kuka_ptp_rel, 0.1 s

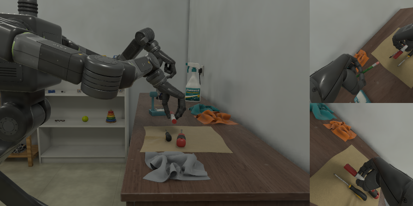R joints 74 21 -79 94 39 -79 66, 545 -15 882, 0 0 -100, 99 11 0, 12, tips 15 32 125, 21 60 125, 4 58 125, -12 55 122, -28 55 109. L joints 63 39 -40 106 50 -93 33, 534 191 1003, 0 0 -100, -98 21 0, 0, tips 18 -37 106, 20 -54 108, 6 -45 62, -10 -43 56, -22 -42 51. Torso joints 276. Base. Camera 429 -964 1108, 5 98 -18, 100 -4 1

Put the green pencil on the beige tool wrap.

R: PTP_REL {A1 -1.09, A2 -0.88, A3 -0.71, A4 -1.56, A5 -1.43, A6 0.81, A7 1.06}
R: GRIP(0.0)
L: PTP_REL {A1 0.22, A2 -0.48, A3 -0.37, A4 -0.01, A5 -1.33, A6 -1.03, A7 1.91}
L: GRIP(0.3)
